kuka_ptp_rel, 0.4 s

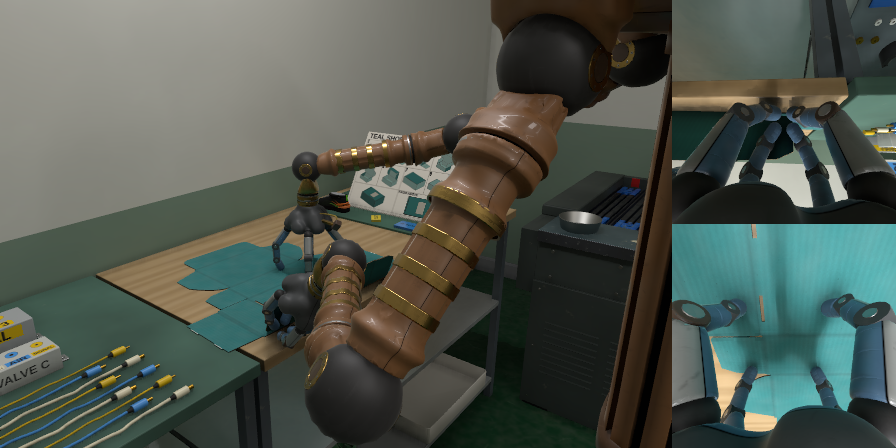R joints 20 61 -82 56 62 -80 -4, 816 -130 21, 1 0 -100, 76 64 1, 140, tips 0 -80 179, 79 0 179, 0 80 178, -80 0 179. L joints 80 44 -123 120 3 -65 11, 614 182 32, 66 -8 -75, -46 74 -48, 18, tips 0 19 178, 19 0 179, 0 -19 179, -20 0 179. Torso joints 463. Base. Camera -147 939 642, 59 -73 -33, -78 -63 -1

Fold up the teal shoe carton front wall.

R: PTP_REL {A1 0.06, A2 -0.01, A3 -0.02, A4 0.10, A5 -0.02, A6 -0.01, A7 0.03}
R: GRIP(140.7)
L: PTP_REL {A1 -7.35, A2 7.51, A3 10.34, A4 -9.37, A5 31.45, A6 12.74, A7 -8.66}
L: GRIP(5.0)
L: SET_thumb({thumb_x 0.0, thumb_y -5.0, thumb_z 0.1})
L: SET_index({index_x -6.5, index_y 0.0, index_z 0.4})
L: SET_middle({middle_x 0.2, middle_y 5.7, middle_z 0.2})
L: SET_ring({ring_x 5.7, ring_y 0.0, ring_z 0.3})
